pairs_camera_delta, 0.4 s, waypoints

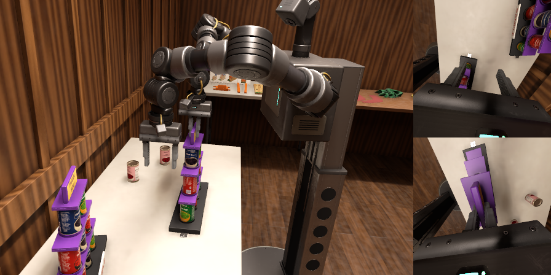R -45 -14 1213, -6 93 37, -99 -9 7, 12. L -133 73 974, -6 93 37, -99 -9 7, 69. Base. Camera 750, 6 -93 -37

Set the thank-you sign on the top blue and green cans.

R: position x=+0 y=-4 z=-2 grip=+19 | L: position x=+0 y=+0 z=+0 rotation rx=+0.0 ry=+0.0 rz=+0.1 | base forward=+0 left=+0 turn_left=+0.0
